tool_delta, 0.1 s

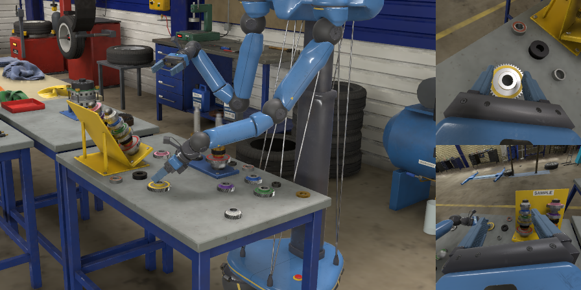R -229 422 2423, -54 31 -78, -82 0 57, 94. L -219 764 2050, -72 67 18, 25 0 97, 61. Base. Camera 815, 0 30 95, 100 -1 0

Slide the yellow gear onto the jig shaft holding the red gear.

R500500500 L498501502 B500500500
